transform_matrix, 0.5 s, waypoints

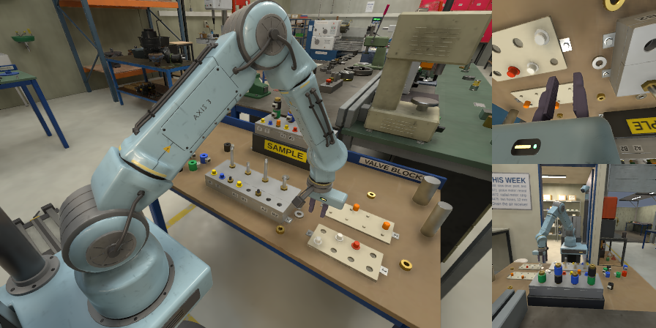R 512 -214 86, 0 0 -100, -1 100 0, 25. Base. Camera -3 -343 572, 67 50 -55, 60 -80 0
matrix: -1.000 -0.011 0.003 0.512 -0.011 1.000 0.004 -0.214 -0.003 0.004 -1.000 0.086; gripper: 0.025
base: 0.000 0.000 0.000

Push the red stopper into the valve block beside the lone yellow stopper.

matrix: -1.000 -0.010 0.005 0.518 -0.010 1.000 0.002 -0.340 -0.005 0.002 -1.000 0.059
